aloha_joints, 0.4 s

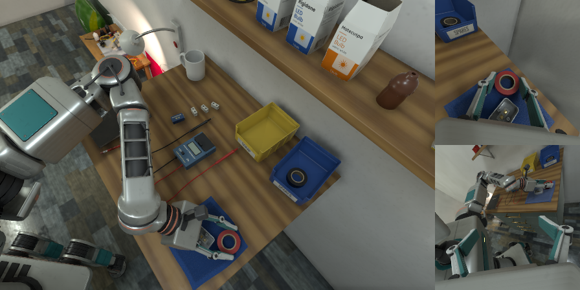R joints 103 30 -20 132 -101 102 10, 416 -49 291, -2 87 -49, 88 -22 -43, 144. L joints 136 57 -109 130 -158 80 61, 698 261 31, 75 -4 -66, -5 -100 0, 60. Torso joints 103. Camera 670 163 689, -5 51 -86, 99 13 2
[2.379, 0.991, -1.905, 2.276, -2.756, 1.395, 1.056, 0.41, 1.790, 0.515, -0.357, 2.297, -1.771, 1.779, 0.175, 1.00, 0.103]

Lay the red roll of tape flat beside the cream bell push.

[2.377, 0.992, -1.905, 2.276, -2.756, 1.394, 1.056, 0.58, 1.789, 0.515, -0.357, 2.296, -1.771, 1.779, 0.175, 1.00, 0.103]
